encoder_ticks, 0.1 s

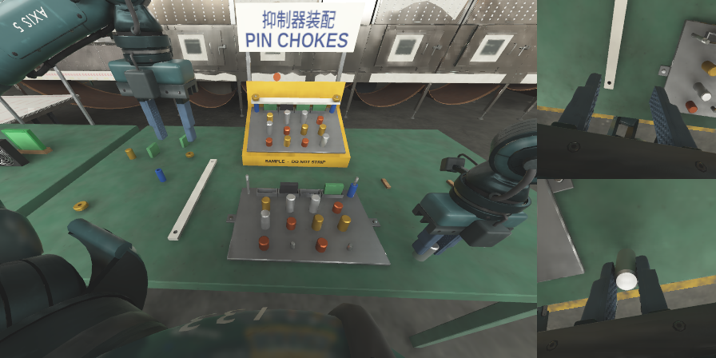R joints 117 47 -110 119 -74 82 46, 386 -177 902, -1 0 -100, 36 -93 0, 21. L joints 136 70 -102 113 -63 113 64, 339 328 1058, 0 1 -100, 29 -96 -1, 51. Torso joints 279. Base. Head 23 40. Camera 108 33 1216, 71 30 -64, 39 -92 0
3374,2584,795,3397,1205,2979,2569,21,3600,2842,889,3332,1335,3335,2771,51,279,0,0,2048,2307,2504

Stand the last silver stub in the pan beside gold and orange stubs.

3384,2516,829,3391,1241,2984,2630,0,3600,2843,889,3332,1335,3335,2770,51,279,0,0,2048,2307,2504
